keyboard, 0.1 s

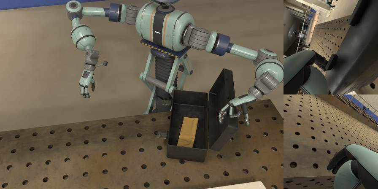R -335 1041 1070, 0 100 -1, -43 -1 -90, 43, tips 15 18 124, 24 76 125, 6 75 126, -10 40 66. L 371 902 722, -13 82 -55, 99 5 -15, 95, tips 15 8 124, 24 -102 126, 7 -102 125, -10 -40 66. Camera 1212, -3 71 71, 100 4 0

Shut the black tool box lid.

L> a9 f4 w1 i1
